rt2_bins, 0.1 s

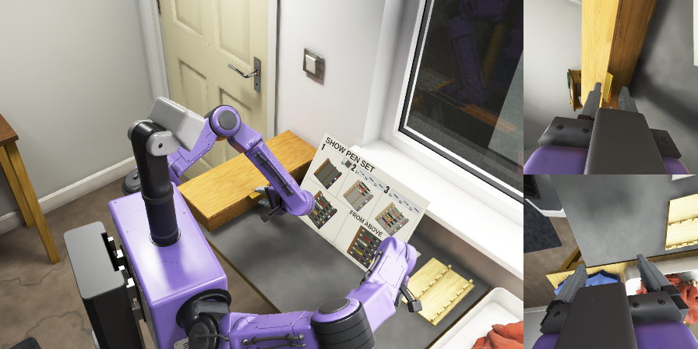R 496 -255 170, 0 -1 -100, 97 23 0, 92. L 460 340 73, -20 85 -50, 11 -49 -87, 35. Base. Camera -117 -810 1309, 34 67 -66, 89 -45 0

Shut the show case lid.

0 128 128 128 128 128 128 5 130 119 135 127 128 128 125 128 128 128
